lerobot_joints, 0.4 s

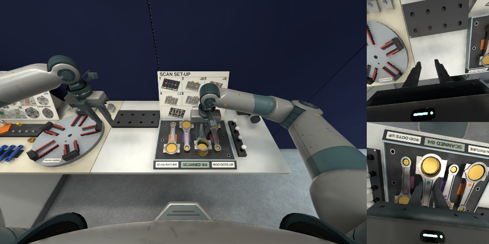R joints 70 30 -78 118 -105 100 85, 500 -96 59, 0 0 -100, 0 100 0, 32. L joints 87 67 -84 119 91 -94 -127, 504 373 153, 0 0 -100, 0 -100 0, 46. Torso joints 702. Base. Head 0 50. Camera 133 1 603, 64 0 -77, 0 -100 0
{"right_j1.pos": 69.8, "right_j2.pos": 29.8, "right_j3.pos": -77.6, "right_j4.pos": 118.2, "right_j5.pos": -104.8, "right_j6.pos": 100.0, "right_j7.pos": 85.2, "right_grip.pos": 25, "left_j1.pos": 87.4, "left_j2.pos": 66.6, "left_j3.pos": -83.9, "left_j4.pos": 119.3, "left_j5.pos": 90.7, "left_j6.pos": -93.6, "left_j7.pos": -127.2, "left_grip.pos": 36, "t1.pos": 702.0, "forward.pos": 0.0, "left.pos": 0.0, "turn_left.pos": 0.0, "pan.pos": 0.1, "tilt.pos": 49.9}

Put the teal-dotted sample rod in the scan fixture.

{"right_j1.pos": 68.2, "right_j2.pos": 29.9, "right_j3.pos": -78.7, "right_j4.pos": 117.5, "right_j5.pos": -106.9, "right_j6.pos": 98.7, "right_j7.pos": 84.5, "right_grip.pos": 17, "left_j1.pos": 87.4, "left_j2.pos": 66.6, "left_j3.pos": -83.9, "left_j4.pos": 119.4, "left_j5.pos": 90.7, "left_j6.pos": -93.6, "left_j7.pos": -127.2, "left_grip.pos": 36, "t1.pos": 702.2, "forward.pos": 0.0, "left.pos": 0.1, "turn_left.pos": 0.0, "pan.pos": -0.1, "tilt.pos": 49.9}
